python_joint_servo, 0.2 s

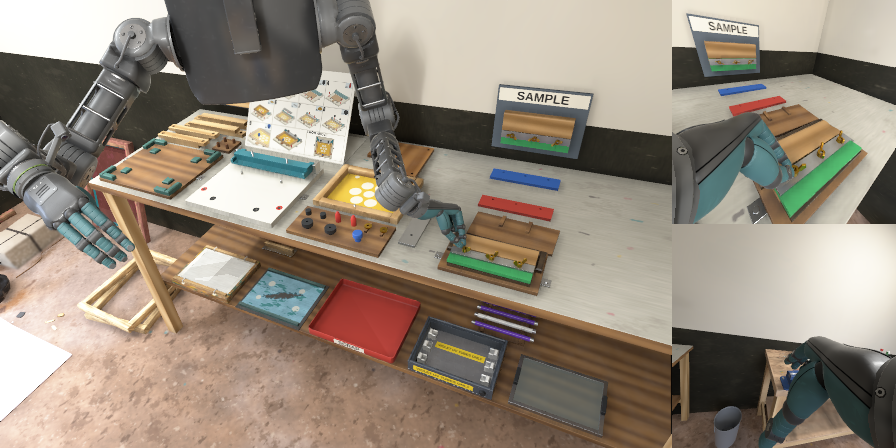R joints 44 36 -16 94 76 -70 1, 630 -201 429, 9 51 -86, 84 43 34, 96, tips 15 -12 123, 21 106 124, 4 106 125, -13 107 122. L joints -23 12 0 114 -38 -91 144, 341 448 57, 51 34 -79, 59 -81 3, 0, tips 16 -38 124, 17 -50 125, 6 -45 63, -10 -43 56. Torso joints 515. Base. Camera 1230 104 869, -79 3 -62, 11 99 -9
right.servo_j([0.762, 0.628, -0.280, 1.641, 1.323, -1.230, 0.010])
right.gripper.move(0.096)
right.move_thumb(0.015, -0.012, 0.123)
right.move_index(0.021, 0.106, 0.124)
right.move_middle(0.004, 0.106, 0.125)
right.move_ring(-0.013, 0.107, 0.122)
left.servo_j([-0.407, 0.208, -0.002, 1.989, -0.671, -1.582, 2.514])
left.gripper.move(0.000)
left.move_thumb(0.016, -0.038, 0.124)
left.move_index(0.017, -0.050, 0.125)
left.move_middle(0.006, -0.045, 0.063)
left.move_ring(-0.010, -0.043, 0.056)
torso.move(0.515)
base.move(0.000, 0.000, 0.000)

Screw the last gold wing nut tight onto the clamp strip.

right.servo_j([0.762, 0.627, -0.281, 1.642, 1.322, -1.230, 0.011])
left.servo_j([-0.413, 0.212, 0.003, 1.999, -0.674, -1.579, 2.515])
left.move_thumb(0.020, -0.060, 0.115)
left.move_index(0.021, -0.029, 0.115)
